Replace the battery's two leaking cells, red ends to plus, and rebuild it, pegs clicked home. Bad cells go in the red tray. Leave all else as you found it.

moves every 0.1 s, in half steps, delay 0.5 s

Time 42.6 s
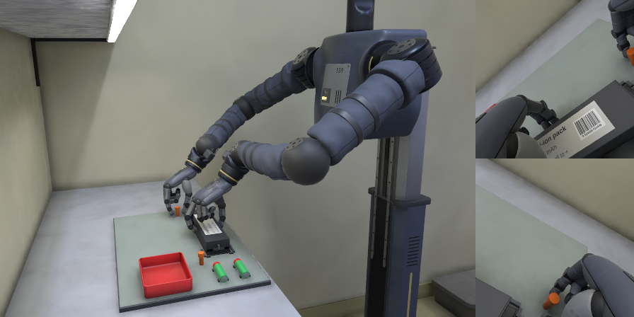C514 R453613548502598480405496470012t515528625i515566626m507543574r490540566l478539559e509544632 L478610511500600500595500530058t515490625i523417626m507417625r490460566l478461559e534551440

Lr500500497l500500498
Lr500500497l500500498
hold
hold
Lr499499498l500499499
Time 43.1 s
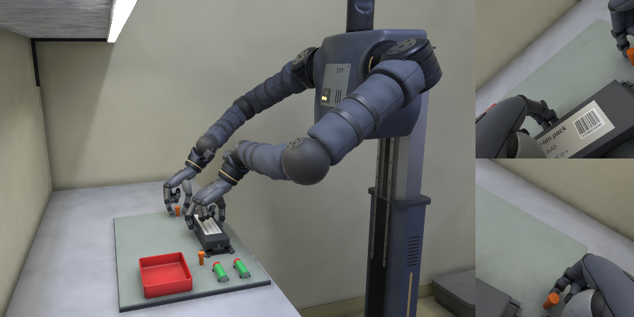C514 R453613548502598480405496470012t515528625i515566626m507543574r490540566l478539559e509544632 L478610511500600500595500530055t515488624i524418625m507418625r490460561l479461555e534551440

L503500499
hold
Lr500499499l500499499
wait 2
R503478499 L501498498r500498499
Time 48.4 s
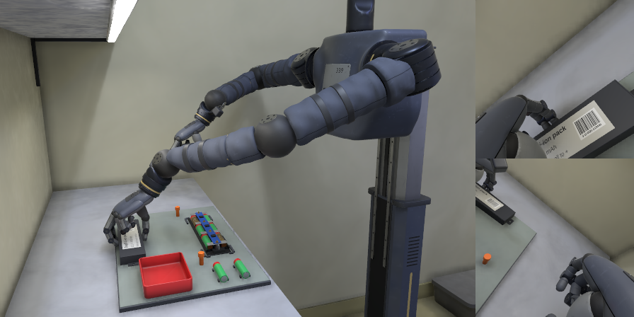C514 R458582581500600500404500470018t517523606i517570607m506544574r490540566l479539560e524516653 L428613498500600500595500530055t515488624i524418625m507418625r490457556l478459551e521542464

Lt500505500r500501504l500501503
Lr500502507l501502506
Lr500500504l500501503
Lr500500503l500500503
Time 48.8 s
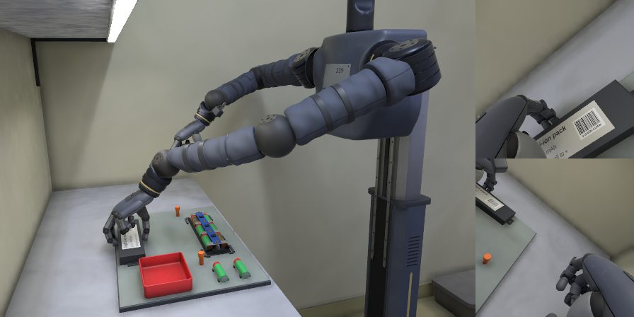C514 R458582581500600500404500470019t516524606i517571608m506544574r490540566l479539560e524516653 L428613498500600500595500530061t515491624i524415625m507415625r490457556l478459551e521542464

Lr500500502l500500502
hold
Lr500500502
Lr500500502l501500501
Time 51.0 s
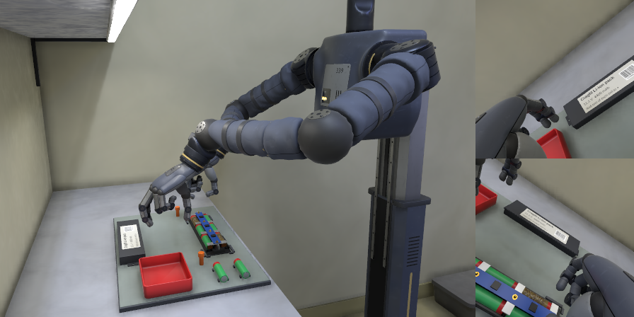C514 R473600529504599488405500470019t516524606i517571608m506544574r490540566l479539560e502547622 L460590474499600500595501530072t515497624i524410625m507410625r490460566l479461560e538536420

L581488438
L578488441
L572488445
L556494456
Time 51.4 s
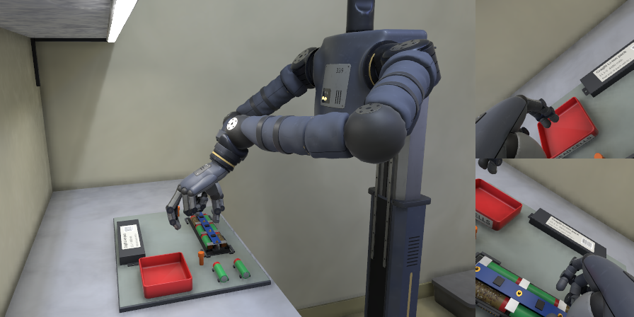C514 R477606513505599485405501470019t516524606i517571608m506544574r490540566l479539560e500556607 L478587461499600500595501530072t515497624i524410625m507410625r490460566l479461560e555532406

L538498470
L517500485
hold
hold
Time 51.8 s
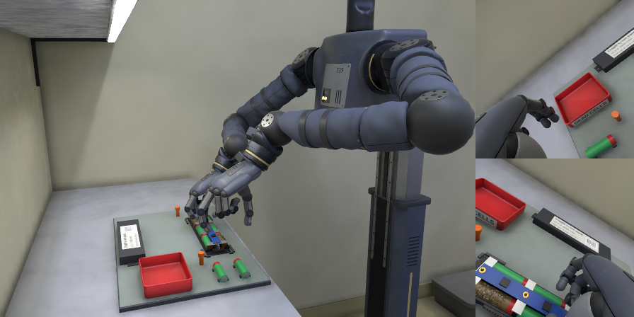C514 R478607512505599484405500470019t516524606i517571608m506544574r490540566l479539560e500557605 L495583448499600500595501530072t515497624i524410625m507410625r490460566l479461560e575527395

hold
L501502496
hold
Li500499500m499501500
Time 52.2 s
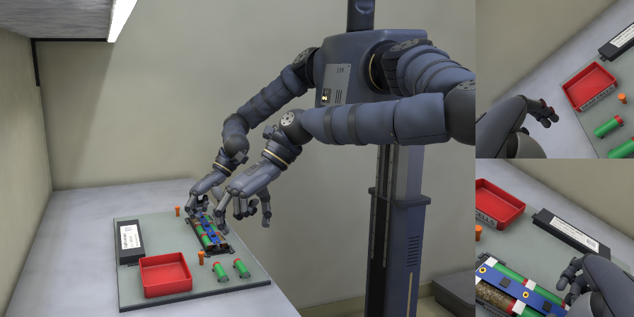C514 R478607512505599484405500470019t516524606i517571608m506544574r490540566l479539560e500557605 L502582443500600500595500530072t515497624i524410625m507410625r490460566l479461560e586523392

Lt500503500i498495500m499512498
Lt500509500i495490500m498532483
Lt500513499i493487499m500543461
Lt500512498i493490498m501531455
Lt500507499m502514469
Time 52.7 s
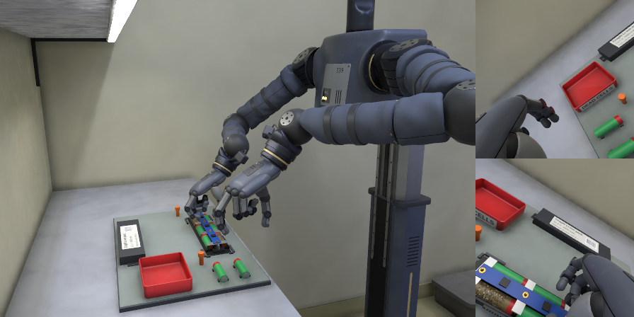C514 R478607512505599484405500470019t516524606i517571608m506544574r490540566l479539560e500557605 L502582443500600500595500530072t515497624i524410625m507410625r490460566l479461560e586523392

hold
Lm500501495
Li500498499
hold
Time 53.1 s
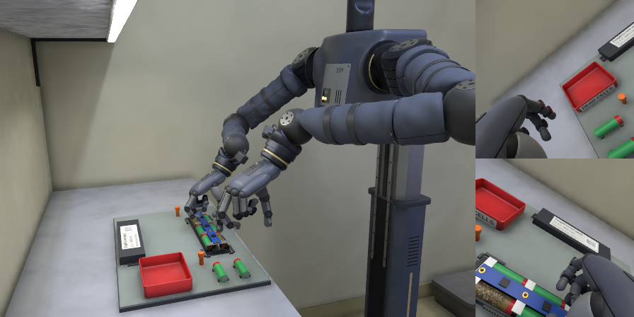C514 R478607512505599484405500470019t516524606i517571608m506544574r490540566l479539560e500557605 L502582443500600500595500530069t515505624i519399625m505443607r490460566l479461560e586523392

hold
hold
hold
hold
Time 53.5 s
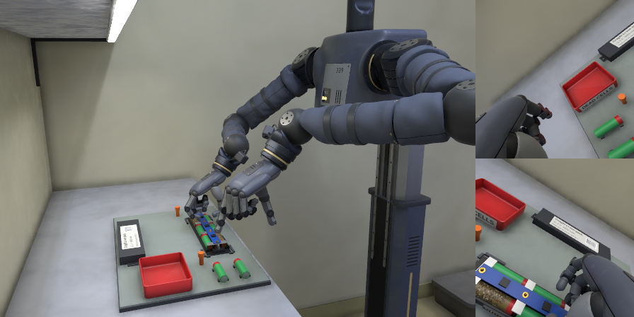C514 R478607512505599484405500470019t516524606i517571608m506544574r490540566l479539560e500557605 L502582443500600500595500530071t515512623i515396624m506457576r490460566l479461560e586523392

hold
R501516498498502499500
R501530498
R501534498
R501528498
R501516496
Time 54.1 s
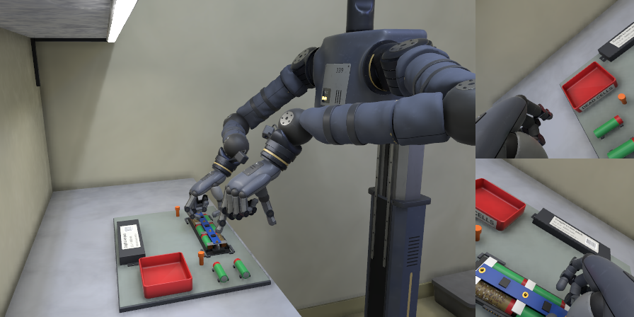C514 R478607512505599484405500470019t516524606i517571608m506544574r490540566l479539560e500557605 L502582443500600500595500530070t515512623i515399625m506457574r490460566l479461560e586523392

hold
hold
R501504498t501504500i500496500
Ri500495500
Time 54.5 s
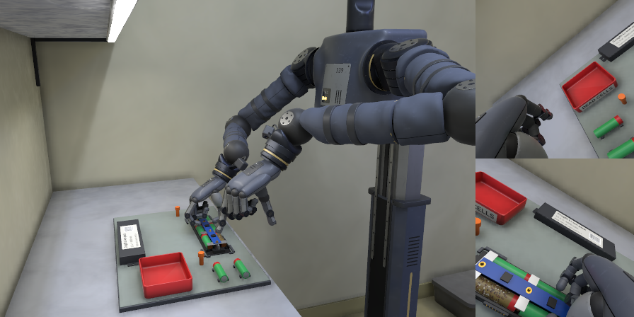C514 R478613512506598483405500470019t516524606i517571608m506544574r490540566l479539560e502559605 L502582443500600500595500530070t515512623i515399625m506457574r490460566l479461560e586523392

hold
Rt500502500i500495500
hold
Rt500502500i500495500
Rt500503500i500496500
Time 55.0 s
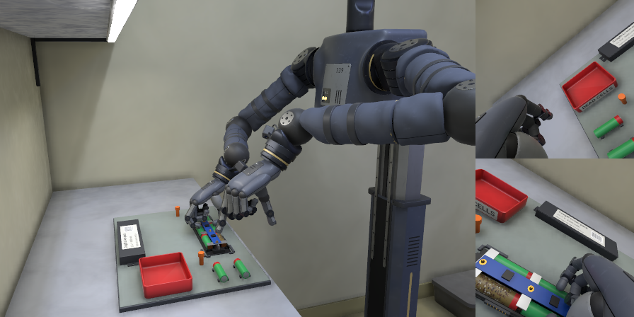C514 R478614512505598483404500470018t517524606i517570607m506544574r490540566l479539560e503560605 L502582443500600500595500530070t515512623i515399625m506457574r490460566l479461560e586523392

Ri500496500
Rt500503500i500501500
Rt500499500i500499500
Rt501502499i501496498m500500499r500500499l500500499
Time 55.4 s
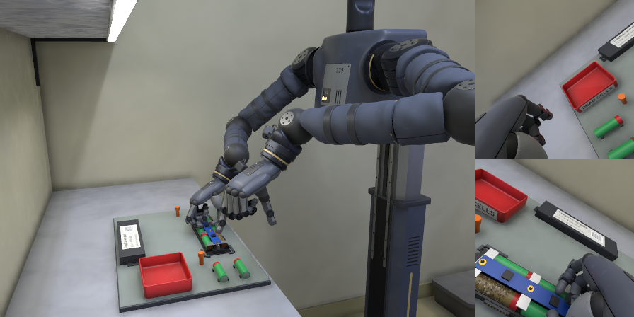C514 R478614512505598483404500470011t517528606i518564607m506544574r490540566l479539560e503560605 L502582443500600500595500530070t515512623i515399625m506457574r490460566l479461560e586523392

Rm500500497r500500497l500500497
Rt501503499
Rt500503499m500500497r500500497l501500497
Rm500500497r500501498l501501498
Rr500501498
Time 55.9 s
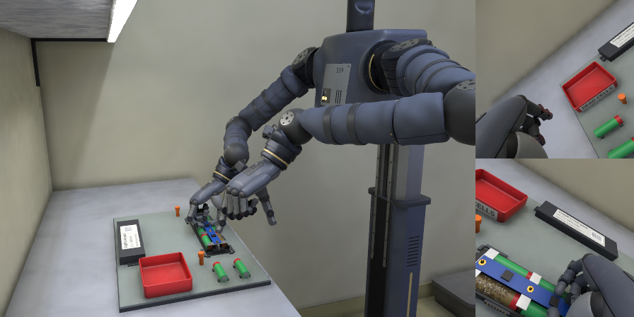C514 R478614512505598483404500470007t517531606i518562608m506544574r490540566l479539560e503560605 L502582443500600500595500530070t515512623i515399625m506457574r490460566l479461560e586523392

hold
R501504498
hold
hold
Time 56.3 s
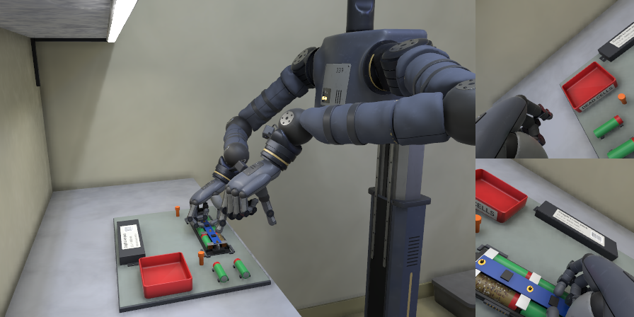C514 R478614512505598483404500470006t518531606i518561607m506544570r490540563l479539556e503560605 L502582443500600500595500530070t515512623i515399625m506457574r490460566l479461560e586523392

R501500498 Lt500489501i500506500
R501496498 Lt500483501i500511500
R500490496 Lt500485501i500511500
R501486496r500500499l500500499 Lt500487500i500511500
R501484498i501495499m500501498r500501498l500500498 Lt500486500i500512500
R499482497i500496499 Lt500487500i500512500
R500480496m500500498r500501498l500501499 Lt500489500i500511500
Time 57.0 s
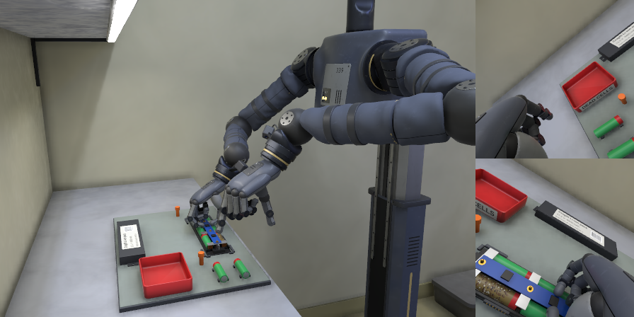C514 R478613512506598484404500470006t518532606i518561607m506544569r490541561l479540555e503560605 L502582443500600500595500530062t515506624i515402626m506457574r490460566l479461560e586523392

R501480498t500502498l500501499e495482524 Lt500491500i500512500
R501488498m500500499e497484525 Lt500492500i500512500
Lt500491500i500511500
Lt500492500i500506500
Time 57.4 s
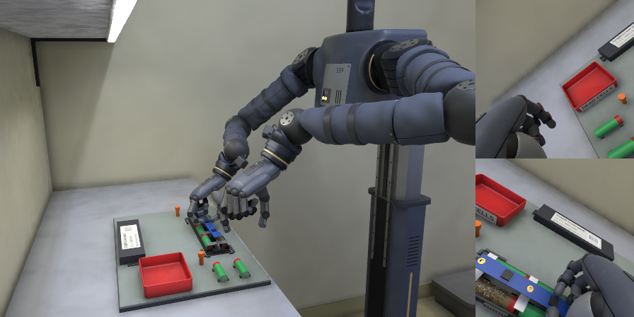C514 R478610512505598483404500470006t518531606i518561608m506544567r490541560l479540554e502559606 L502582443500600500595500530035t515488624i515418625m506457574r490460566l479461560e586523392

Lt500497500i500504500
Lt500499500
Lt501497499i501506499r500500499l500500499
L501504496t500498500i500501500r499500500l500499500
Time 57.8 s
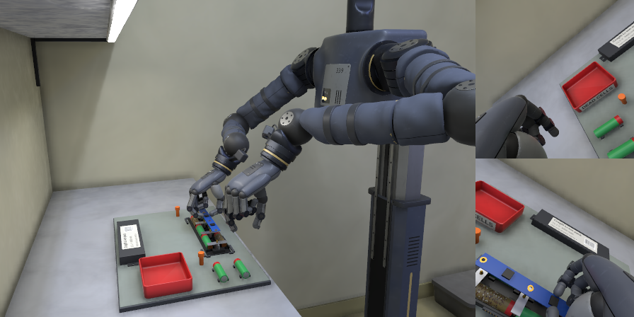C514 R478606512505598483404500470006t518532606i518561608m506544566r490542559l478541553e500557606 L502582443500600500595500530017t515477624i515432626m506457574r490460566l479461560e586523392

L501506496t500498500i500499500
hold
Ll501500500
Lr501500500
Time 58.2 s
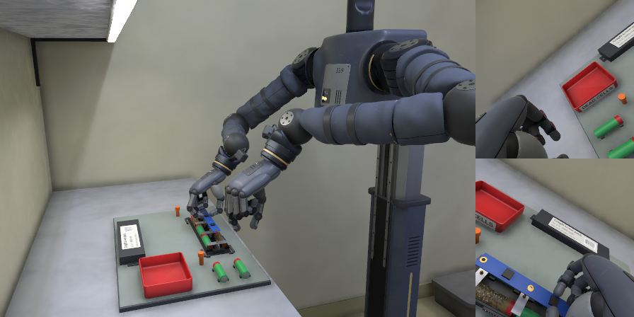C514 R478606512505598483404500470006t518532606i518561608m506544566r490542559l478541553e500557606 L502582443500600500595500530009t515472624i515437626m506457574r490460566l479461560e586523392

hold
R490502494
R466502488
R440502483501500503500
R417502476
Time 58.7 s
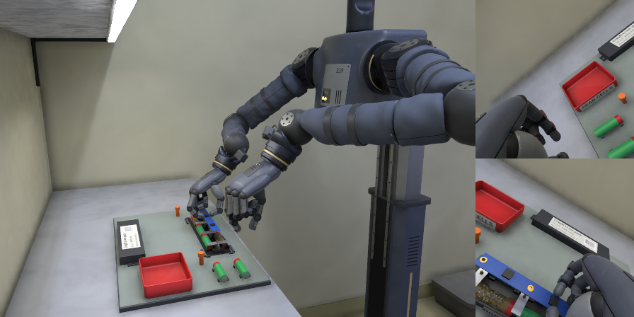C514 R478606512505598483404500470006t518532606i518561608m506544566r490542559l478541553e500557606 L502582443500600500595500530007t515469624i516438625m506457574r489460566l479460560e587523392

R404502470501500503500e476474484
R402500471t499502498
R401500473501500503500t499503498i501495498m500500499r500501499l500500499
R400502471501498503500t499504498i501494497m500500498r499501498
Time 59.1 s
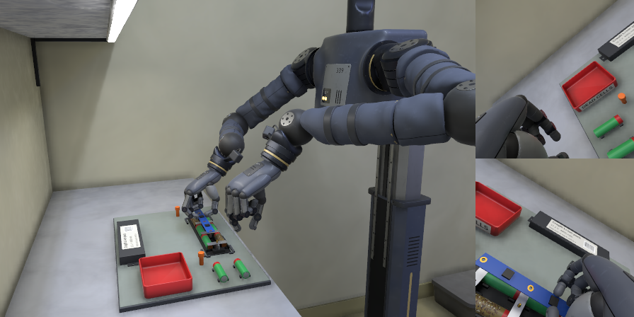C514 R472606511505599484404500470006t518532606i518561608m506544566r490542559l478541553e499556605 L502582443500600500595500530007t515469624i516438625m506457574r490460566l479461560e586523392

R403504472501498503500t500505497i502493496
R411510475501500503500m500501498l500501499e483480461
R431518479r500500499
R460526486501500503500
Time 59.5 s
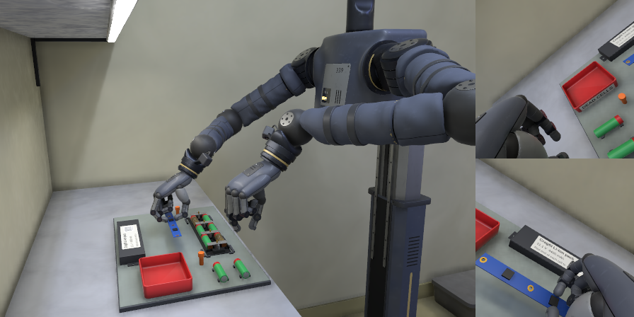C514 R452606505504599485405499470006t518532606i518561608m506544566r490542558l478541553e494552597 L502582443500600500595500530007t515469624i515438625m506457574r490460566l479461560e586523392

R485530494
R498528499i500493497
R503520499t500502498i500495498
Ri500496498m500499501l501499500
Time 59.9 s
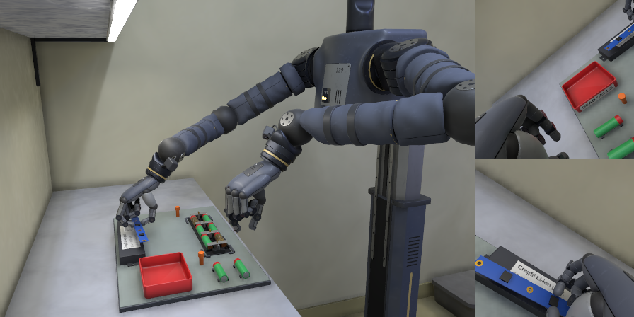C514 R431608500503599486405499469006t517532606i519561608m506545563r489543557l478542551e490549585 L502582443500600500595500530007t515469624i516438625m506457574r490460566l479461560e586523392

R501504496t500501499i501498499
Rt500500501i501500500m500501500l500501500
Rt500498500i500501500m500501499l500501500
Rt500496501i500503500
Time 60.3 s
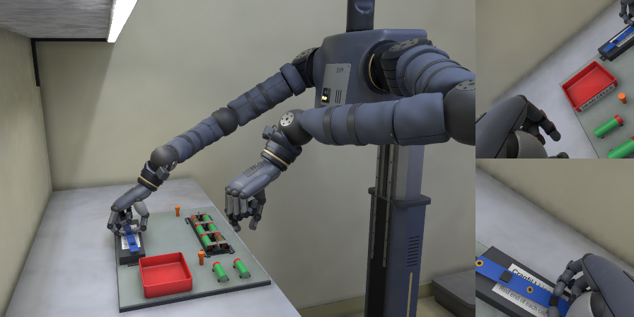C514 R427613499502599486405498469007t517532606i518561608m506545563r490543556l478542551e490549579 L502582443500600500595500530007t515469624i515438625m506457574r490460566l479461560e586523392

Rt500495502i500504500
Rt499492501i499508500m500499503r500499502l500499502
Rt499491500m500498507r500498504l500499503
Rt499491500m500498507r500499503l501498505
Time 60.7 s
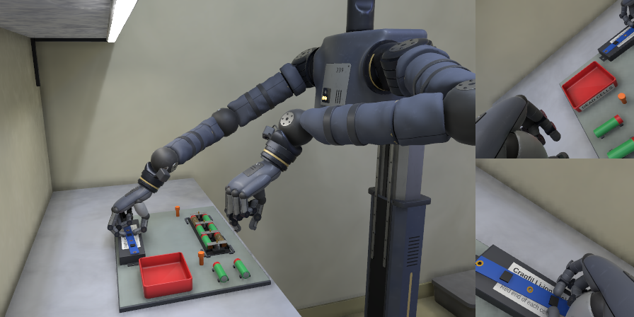C514 R428613499502599486405498469007t517532606i519562608m506545563r490543556l478542551e490550579 L502582443500600500595500530007t515469624i516438625m506457574r490460566l479461560e586523392

Rt500494500m500499507r500499506l501499503
Rm500500505r500499505l501498504
Rr500499505
Rr500500502l501499503
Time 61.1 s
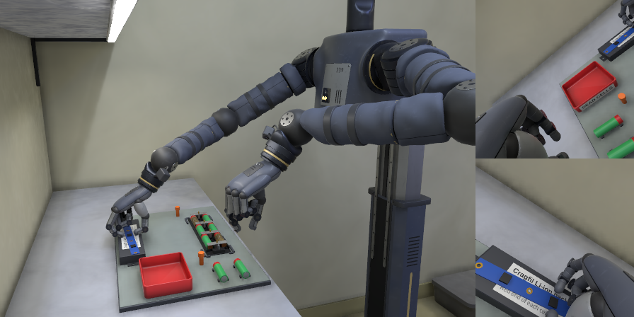C514 R428613499502599486405498469015t517526607i518568608m506545564r490542557l478542552e490550579 L502582443500600500595500530007t515469624i515438625m506457574r490460566l479461560e586523392

Rt500499500m500500501r500500502l500500502
Rt500500501r500500501
Rt500501501
R501492496
